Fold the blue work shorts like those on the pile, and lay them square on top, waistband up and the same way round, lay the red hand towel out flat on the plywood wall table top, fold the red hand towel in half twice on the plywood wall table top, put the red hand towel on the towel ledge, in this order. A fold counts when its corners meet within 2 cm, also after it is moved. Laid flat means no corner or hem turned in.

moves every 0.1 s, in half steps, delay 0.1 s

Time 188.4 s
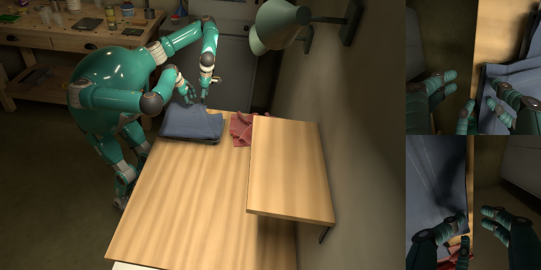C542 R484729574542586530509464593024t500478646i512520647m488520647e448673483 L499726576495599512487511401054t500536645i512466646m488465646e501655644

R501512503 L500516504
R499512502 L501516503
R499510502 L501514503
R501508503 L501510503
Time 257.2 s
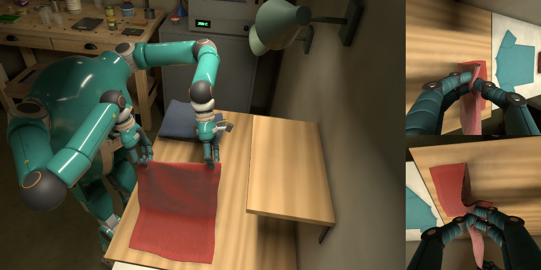C542 R452682417530595494518500598000t500494642i512508645m488508645e409637350 L505677411518590460478463409000t500508643i512492644m488490645e498629509

R510544545502500505500 L507546545514498504500
R510544545501500507500 L509544546514500504500i500517492
R510544545501500507500 L509546546512500503500
R508544544502500505500 L510546549509500504500
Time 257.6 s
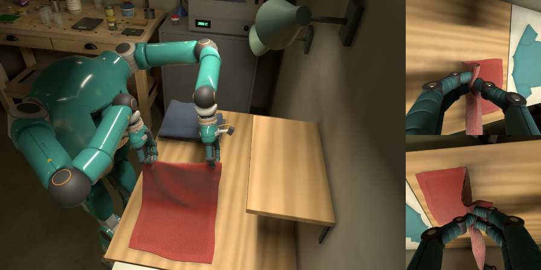C542 R453692427525597495518500598000t500494642i512508645m488508645e420643357 L507688421516594468480472406000t500508643i512492644m488490646e499631515

R508544544502500505500 L508546548509500504500i500518491
R510544545502500505500 L508546548509500504500
R510544545501500507500 L509546546509502504500
R508544544501500507500 L511546547509500504500
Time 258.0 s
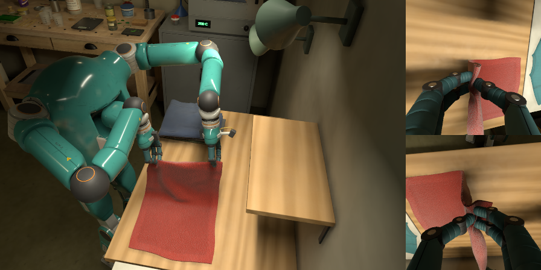C542 R455702437521598496518500598000t500494642i512508645m488508645e428650365 L509698432512596475481477405000t500508643i512492644m488490646e500635522

R509544546502500505500 L510544549509500504500
R509544546502500505500 L508544548509500504500
R510542545502500505500t500521487 L508544548509500504500
R508542544502500505500 L510544549510500502500
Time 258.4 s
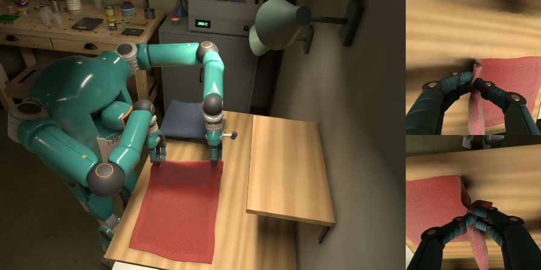C542 R457712447515599497518500598000t500494642i512508645m488507645e434656374 L511708443509598481482483403000t500508643i512492644m488489646e501639528

R509542546502500505500 L509544551509500504500
R508540548502500505500 L509544551509500504500
R508540548501500507500 L509544551509500504500
R512538550501500507500 L510542553509500504500
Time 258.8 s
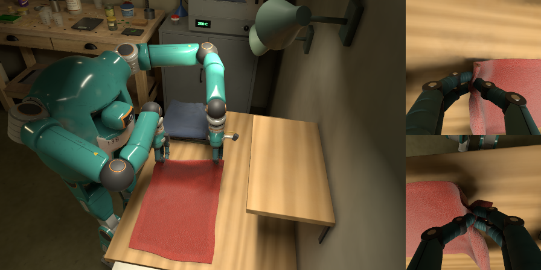C542 R459721457511599498518500598000t500494642i512508645m488507645e438662384 L513718454506599488482489402000t500508643i512492644m488489646e500643534

R511536552501500507500 L511540556509500504500m500522489e497506525
R512532554503500508500 L511536556509500504500
R510528553503500508500 L510532553509500504500
R507524545502500505500 L510530545509500504500
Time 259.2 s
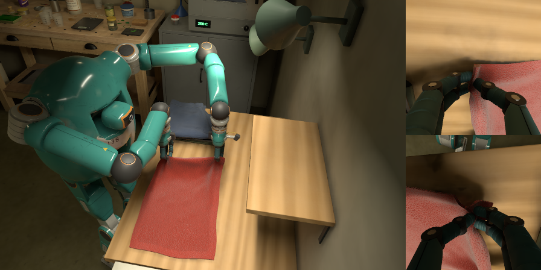C542 R461729469504600499518500598000t500494642i512508645m488507645e442668395 L515726466503600494482495402000t500508643i512492644m488489646e500645540

R506524534502498505500 L507530532507500503500
R504524520 L503528517505500503500
R501522507501500503500 L502526505504500502500
R501522503 L499526502
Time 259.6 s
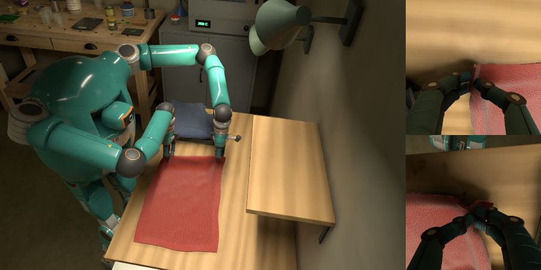C542 R462734476501600500517500598000t500494642i512508645m488507645e442671403 L517733472500600499483499402000t500508643i512492645m488489646e499648542

R500522500 L499524502
L500512500
R500504500
hold
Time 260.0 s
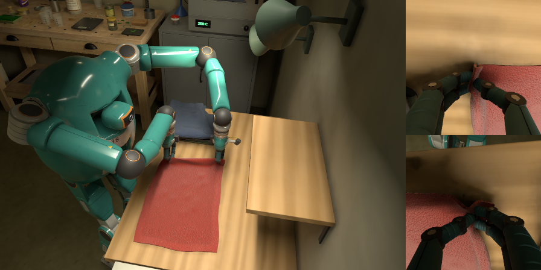C542 R462737476500600500517500598000t500494642i512508645m488507645e442673404 L517736472500600500483500402000t500508643i512492645m488489646e499650541

hold
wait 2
R500500500510500498500t500519489i500483491m500484492 L500500500510500498500t500479488i500516492m500520490
R500500500520500496500t500508497i500493497m500494497 L500502500520500496500t500491495i500507497m500510495
R502500496522500495500t500492502i500506500m500507501 L499502497522502495500t500507501i500494501m500496499
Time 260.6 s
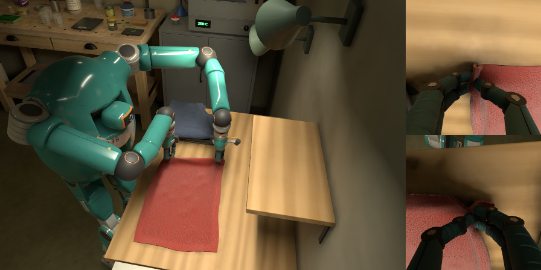C542 R462737476501600505518495598000t500494642i512509645m488508645e441674402 L516737473501600504483505402000t500508643i512492645m488489646e500650539

R501500498521500497500t500489504i500508502m500508502 L501500498521500497500t500510503i500492502m500494501
R500500500517500497500t500480504i500515502m500515502 L502498501517500497500t500516503i500486502m500488501
R500498500512500499500t500490502i500507501m500508501 L500498500512500499500t500510502i500492501m500493501
R500496500t500490500i500509500m500510500 L498498499t500510500i500490500m500491500
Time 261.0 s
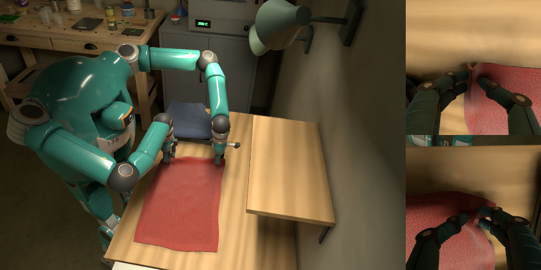C542 R462737476504598519517481597021t500480646i512519647m488518647e438678394 L517736473504598518483519403021t500520645i512482647m488482647e501650531

R500496500t500497500i500503500m500503500 L500496500t500503500i500497500m500497500
R500494500496500500500t500493500i500507500m500507500 L500492500497500501500t500506500i500493500m500493500
R500490500491500500500t500497500i500504500m500504500 L500488500493500501500t500503500i500496500
R499482502488500501500t500493500i500507500m500507500 L500480500488500501500t500506500i500493500m500493500
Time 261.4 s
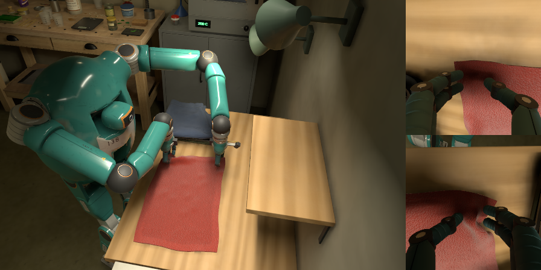C542 R462736476503598518517481597034t500473646i512525647m488525647e437677394 L517735473503598518483519403035t500527646i512475647m488475647e501650530

R499474502488500503500t500497500i500504500m500503500 L500474500486500502500t500503500i500497500m500496500
R500466500488500503500t500493500i500507500m500507500 L500468500486500502500t500507500i500493500m500494500
R500462500488500503500t500497500i500504500m500504500 L500464500488500503500t500504500i500496500m500497500
R500460500486500502500t500494500i500506500m500506500 L501460498488500503500t500506500i500494500m500494500
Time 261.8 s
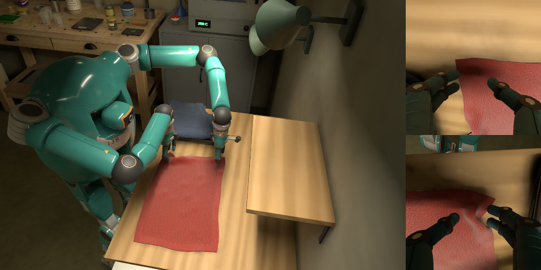C542 R462730476502600509517491598046t500468646i512531647m488531647e441672398 L516729473502600509483509402047t500533646i512469647m488469647e500647537

R500464500486500502500 L500464500488500503500
R499472502490500502500 L502472501490500502500
R500480500495500502500m500502500 L499480502493500501500
R501490498 L500488500
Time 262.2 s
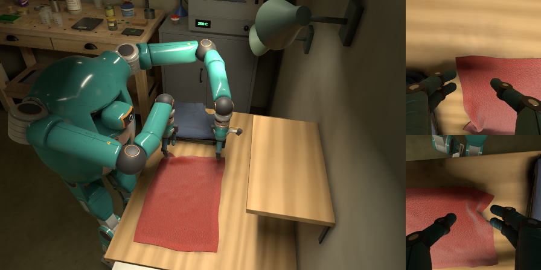C542 R462722476500600500517500598055t500463646i512535647m488535647e444665403 L516721473500600500483500402056t500537645i512465647m488464647e499643543

R500496500
hold
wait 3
L500502500
hold
